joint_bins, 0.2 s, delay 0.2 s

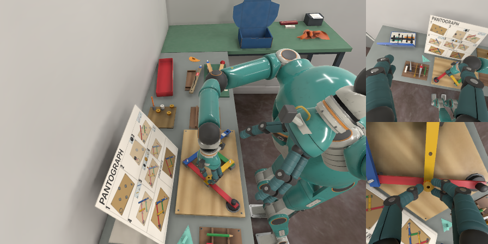R joints 115 12 -73 72 89 -91 -52, 445 157 60, 0 0 -100, -72 69 0, 14, tips 0 -16 145, 12 16 146, -12 16 146. L joints 89 132 -19 116 -59 82 -55, 378 376 434, 68 -2 -74, 3 -100 6, 126, tips 0 75 145, 12 -74 147, -12 -74 147. Torso joints 408. Base. Camera 505 652 809, 3 -73 -68, -100 2 -6

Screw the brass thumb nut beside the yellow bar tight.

126 127 130 128 126 126 218 1 128 128 128 128 128 128 128 128 128 128 128 128 128 128 128 128 255 128 128 128 128 128 128 128 128 128 128 128 128 128
